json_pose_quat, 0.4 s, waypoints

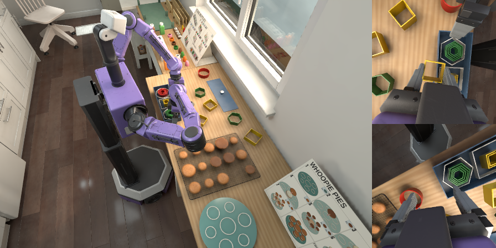R 289 -140 942, -12 6 -99, 42 91 0, 94. L 376 -9 951, -9 -34 -94, -96 29 -1, 49. Base. Camera -15 -883 1928, 28 53 -80, 89 -46 0
{"right": {"position": [0.289, -0.140, 0.942], "rotation": [0.063, -0.214, -0.975, -0.016], "gripper": 0.094}, "left": {"position": [0.376, -0.009, 0.951], "rotation": [0.142, 0.585, -0.791, 0.111], "gripper": 0.049}, "base": [0.000, 0.000, 0.000]}

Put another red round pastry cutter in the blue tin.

{"right": {"position": [0.282, -0.210, 0.938], "rotation": [0.207, -0.113, -0.971, -0.022]}, "left": {"position": [0.314, 0.045, 0.940], "rotation": [0.136, 0.636, -0.750, 0.117], "gripper": 0.036}}
